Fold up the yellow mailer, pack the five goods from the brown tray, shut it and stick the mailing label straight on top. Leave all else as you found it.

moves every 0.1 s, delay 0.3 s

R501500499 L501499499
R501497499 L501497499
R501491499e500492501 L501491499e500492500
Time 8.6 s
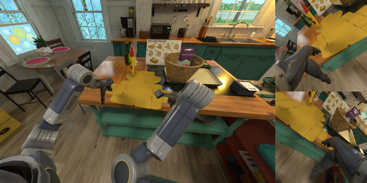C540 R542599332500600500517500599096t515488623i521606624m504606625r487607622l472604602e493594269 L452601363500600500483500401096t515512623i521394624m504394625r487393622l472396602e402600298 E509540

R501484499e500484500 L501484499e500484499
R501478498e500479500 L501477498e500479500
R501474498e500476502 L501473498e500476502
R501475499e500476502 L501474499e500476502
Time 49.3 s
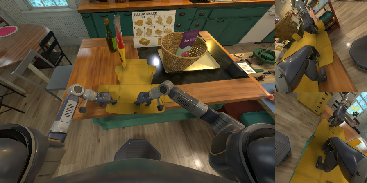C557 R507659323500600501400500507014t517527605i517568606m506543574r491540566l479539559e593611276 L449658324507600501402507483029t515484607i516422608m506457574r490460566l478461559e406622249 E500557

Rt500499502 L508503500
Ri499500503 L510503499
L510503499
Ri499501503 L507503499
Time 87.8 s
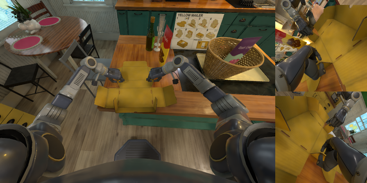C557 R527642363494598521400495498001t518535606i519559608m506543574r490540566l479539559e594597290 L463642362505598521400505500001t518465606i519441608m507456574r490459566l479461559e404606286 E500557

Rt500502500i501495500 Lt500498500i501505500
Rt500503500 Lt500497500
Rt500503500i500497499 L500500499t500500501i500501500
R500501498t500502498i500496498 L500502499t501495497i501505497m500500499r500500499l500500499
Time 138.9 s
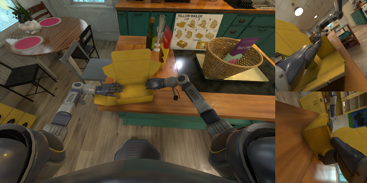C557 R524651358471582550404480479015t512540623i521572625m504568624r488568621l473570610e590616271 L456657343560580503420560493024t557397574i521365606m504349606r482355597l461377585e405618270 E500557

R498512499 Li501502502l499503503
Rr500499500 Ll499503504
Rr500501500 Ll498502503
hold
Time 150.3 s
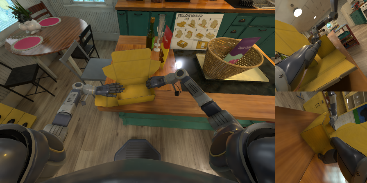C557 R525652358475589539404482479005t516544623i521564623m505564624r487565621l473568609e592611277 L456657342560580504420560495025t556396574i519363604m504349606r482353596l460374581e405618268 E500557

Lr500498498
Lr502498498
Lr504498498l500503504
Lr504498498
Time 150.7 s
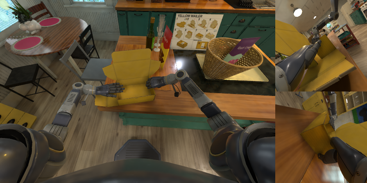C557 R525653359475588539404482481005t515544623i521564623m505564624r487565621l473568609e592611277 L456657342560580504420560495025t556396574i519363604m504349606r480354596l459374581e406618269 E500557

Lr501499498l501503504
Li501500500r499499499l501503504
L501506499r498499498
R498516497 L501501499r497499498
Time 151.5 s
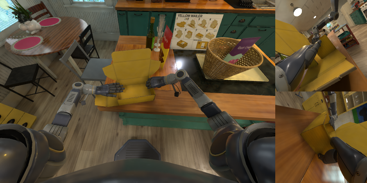C557 R525653358476589539404482480004t515545622i521564623m505564624r487565621l473569609e592611277 L456656342559581503419559494024t556396574i520364606m504349606r481354596l460375583e405617268 E500557

R500508497 L500484500503500503500l499500500
L502483501507499507500r502499499l501499498
L504483503509498510500r501499498l501499498
L505484504511498511500r500499498l501499498
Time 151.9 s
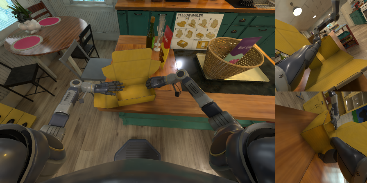C557 R525652357474588539404481478004t516547622i521565623m505566624r487567622l473570609e593610276 L456650342557582504418557495024t556396574i520365606m504349606r481352594l459378587e403617266 E500557

L504484505512498512500l501500500e493496495
L504483505512498512500r500498498l501501501e492495496
L504484505512498512500r500498498e494495498
L505484505512498512500e495496499
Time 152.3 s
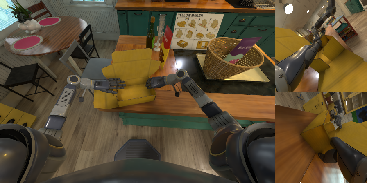C557 R525652357473588539405481477004t516547622i521565623m505566624r487567622l473570609e593611276 L457644344544588517411545500024t556396574i520365606m504349606r482353596l460377584e402616264 E500557

L505484505512498512500r500499499l500501501e495496500
L505484505512498512500e494495501
L505485505512498512500
L505485504512498512500
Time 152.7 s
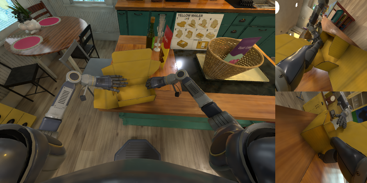C557 R525652357473588539405481477004t516547622i521566623m505566624r487567622l473570609e593611276 L458636348524589538403525504024t556396574i520365606m504349606r482352595l460378586e398614263 E500557

L504485504511498511500
L503491503507499506500r500501501
hold
Lr500501501
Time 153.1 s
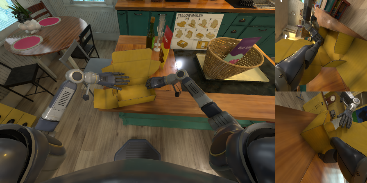C557 R524653357473588539405481477004t516547622i521566623m505566624r487567622l473570609e593611276 L459629351507584554400506503024t556396574i520365606m504349606r482351593l460379586e396611264 E500557

L500500499r500502503
Lr500503503
Lr500502502
Lr500500499
L500499498r500500501
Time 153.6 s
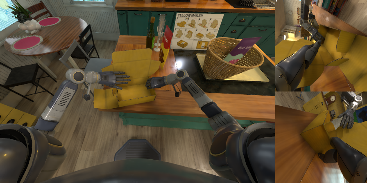C557 R524653357473588539405481477004t516547622i521566623m505566624r487567622l473570609e593611276 L460628351506583556400505503024t556396574i520365606m504349606r482353595l460379586e396611264 E500557

Lr500500501
hold
Lr500499498
hold
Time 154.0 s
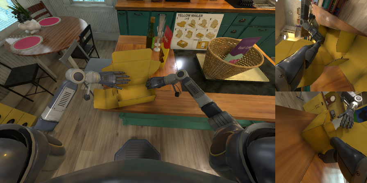C557 R524653357473588539405481477004t516547622i521566623m505566624r487567622l473570609e593611276 L460628351506583556400505503024t556396574i520365606m504349606r482354596l460379586e396611264 E500557

Lt503502501i499500500m500501501
Lt518519512i498507506m499522517r500506506l500502502
Lt521547530i497518513m499567521r502546523l502518512
Lt500576544i496526516m501596491r505589506l511560512
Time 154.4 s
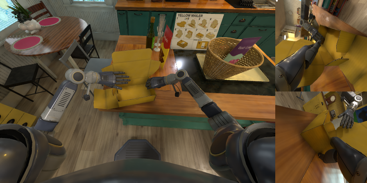C557 R524653357473588539405481477004t516547622i521566623m505566624r487567622l473570609e593611276 L460628351506583556400505503024t556396574i520365606m504349606r482356599l460379586e396612264 E500557

Lt457591540i497523512m503582450r507594463l517577484
Lt445573523m502539449r506558448l514560464
Lt454544505m501509471l510523463
Lt477520497m501501492l506503481
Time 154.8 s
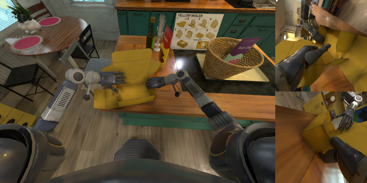C557 R524653357473588539405481477004t516547622i521566623m505566624r487567622l473570609e593611276 L460628351506583556400505503023t576437602i517381618m504416628r484403622l464401600e396612264 E500557

Lt490508498i500497499r500500494l502500493
Lm500500498r500499495l501500497
Rt502517492i500495499m500496499r500497499
R500506499t501505498i500499500m500499500r500499500 Lt499500500
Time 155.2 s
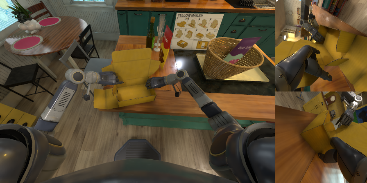C557 R524653357473588539405481477004t516547622i521566623m505566624r487567622l473570609e593611276 L460628351506583556400505503067t519509624i515398625m506456576r490461571l478461563e396612264 E500557

R500505499t500499500i500501500m500501500r500501500l500501500
R499504499t500498500i500502500m500502500r500503500l500503500
R499502498t499498500i500504500m500504500r500504500l500504500
R500501498t499496500i500505500m500505500r500505500l500505500
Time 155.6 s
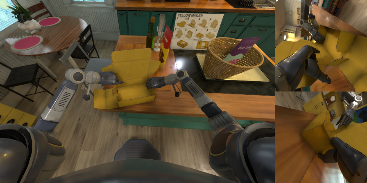C557 R524652357473588539405481477005t516546622i521566624m505566625r487567622l473570609e592611276 L460628351506583556400505503072t516512623i515395624m506456574r490460566l479461560e396612264 E500557

R500499499t499476500i500517501m500513500r500511500l500509500
R500495498t500468500i500525501m500516500r500515500l500515500
R500490497t500473501i500525500m500512501r500510500l500510500
R500486497t500487500i500508500m500503500r500503500l500503499
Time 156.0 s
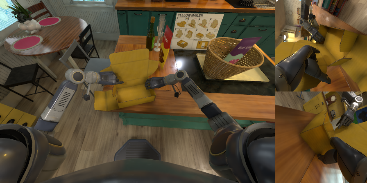C557 R523652356473587541405481476016t515541623i521571624m505571625r487572622l473575609e592611275 L460628351506583556400505503072t515512623i515395624m506456574r490460566l479461560e395611264 E500557

R500483497500501500500i500495500
R499474495497501499500i500490501
R498466494494502499500i500491500e511483512
R497464493493503499500i500493500
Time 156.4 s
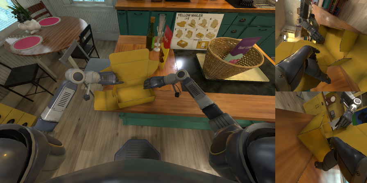C557 R523647355473586542405481476063t515512624i521594625m505584625r487584622l473585609e594611274 L460628351506583556400505503072t515512623i515395624m506456574r490460566l479461560e395611264 E500557

R496467493492504499500t500500501i500496500
R493479492492508499500
R490491492492512498500
R489498492492515497500
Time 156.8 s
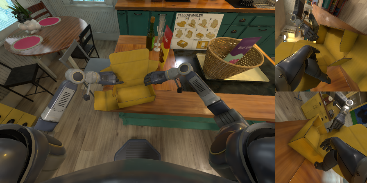C557 R522633353476590535404481482057t515511624i521583625m505583625r487583622l473585609e598604279 L460628351506583556400505503072t515512623i515395624m506456574r490460566l479461560e395611264 E500557

R488500492492516497500
R488501492492517497500e500495505
R488501492492517497500e500494507
R489501492492517498500
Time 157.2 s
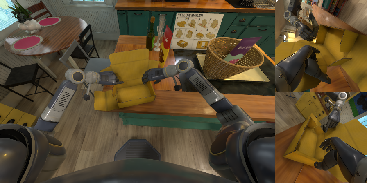C557 R519629350483595528401483500056t515511625i521582625m505583625r487583622l473585609e598602280 L460628351506583556400505503072t515512623i515395624m506456574r490460566l479461560e395611264 E500557

R488501492492517498500
R488501492492516497500
R490501494493515497500
R494500496496509499500
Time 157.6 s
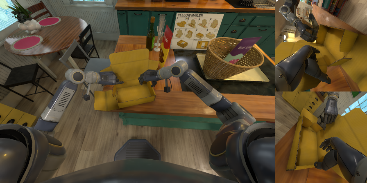C557 R513630346495598517405489530056t515511625i521582625m505583625r487583622l473585609e597600283 L460628351506583556400505503072t515512623i515395624m506456574r490460566l479461560e395611264 E500557

hold
hold
hold
hold
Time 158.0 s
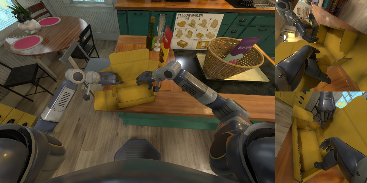C557 R510631344500600509412495547056t515511625i521582625m505583625r487583622l473585609e595600286 L460628351506583556400505503072t515512623i515395624m506456574r490460566l479461560e396611264 E500557

hold
R500500498
hold
R500499498
hold
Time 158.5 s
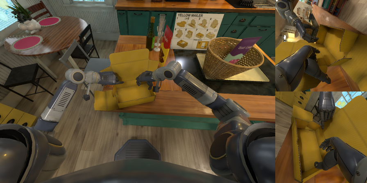C557 R510631344500600509412495547056t515511625i521582625m505583625r487583622l473585609e595600286 L460628351506583556400505503072t515512623i515395624m506456574r490460566l479461560e395611264 E500557

hold
R500519498 L500502498500499500500t500495501i500505501
R500538497e497514488 L500505497t500489501i500512501
R501541497500499500500e497514487 L500506496500498500500t500489501i500512501
R501534498 L500505496t500489499i500509499
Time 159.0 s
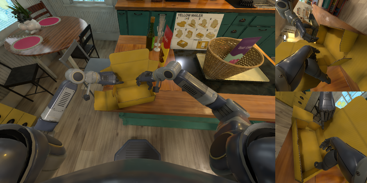C557 R510631344500600509412495547056t515511625i521582625m505583625r487583622l473585609e595600286 L460628351506583556400505503072t515512623i515395624m506456574r490460566l479461560e395611264 E500557

R500527499500500500500 L500505497500499500500t500489493i500510489
R500521499 L499506497500499501500t500488486i501513483
R501518499 L499506496500498501500t500489484i501510484
R500516499 L500506496500498500500t500493495i500501499
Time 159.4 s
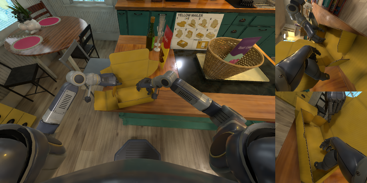C557 R509648343500600509411495546056t515511625i521582625m505583625r487583622l473585609e593608279 L459630349505583556400505501050t516498624i515409625m506456574r490460566l479461560e397614261 E500557

R501516498t500501500 L500506497t499495498i500504498m500500498r500500498l500500498
L500507499500499500500t500500499i500501499m501500500r499500500l500501500
L500507500500498500500t500498497i501504495m500500499r500500499l500500499
Rt503501501 L500506499500498500500t500496498i500504498m500500497r500500497l500500497
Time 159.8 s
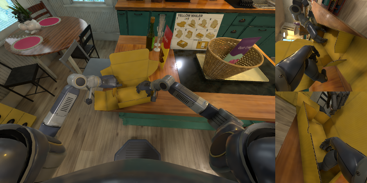C557 R509653344500600509412495546057t514510624i521582625m505583625r487583622l473585609e592609279 L459633349503583556400505498032t516486610i516421610m506456574r490460566l479461560e398615259 E500557

Rt504502501 L501503499t500495499l501499497
Lt501501498i500498500m500500502r500500502l500500501
Lr500500502l500500502
Rt504502501 Lr500500502
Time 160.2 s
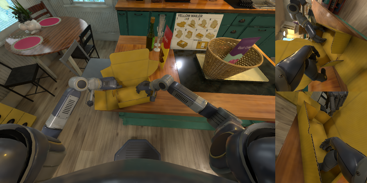C557 R509653344502600509412497547057t513510624i521582625m505583625r487583622l473585609e592609281 L459636348502583556400505496027t516483609i516425608m506456573r490460564l478461558e400617257 E500557

Lr500500501l500500501
hold
Rt505503502 L500500501
L500500502
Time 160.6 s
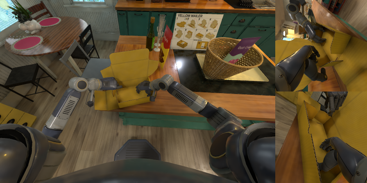C557 R509653344502600509412498547057t514510624i521582625m505583625r487583622l473585609e592609281 L459636348502583556400505496029t516484607i516423608m506456574r490460566l478461559e400617257 E500557

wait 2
R502515499t505503501
hold
L501506501
L501515501
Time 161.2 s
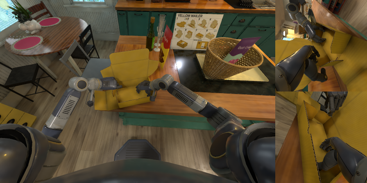C557 R509653344502600509411498546057t514511625i521582625m505583625r487583622l473585609e592609281 L459636348502583556400505496029t516484607i516423608m506456574r490460566l478461559e400617257 E500557

L501521500e505504492
L503521499
L508515498
Rt505504500 L516506495
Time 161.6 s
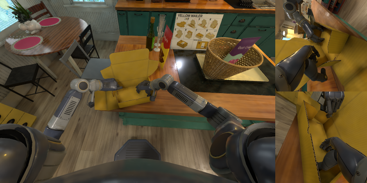C557 R509653344502600509411498546057t515511625i521582625m505583625r487583622l473585609e592609281 L459640349502583556400505496029t516484607i516423608m506456574r490460566l478461559e401618256 E500557

L522501495
L524500498
L523500502
L522500505
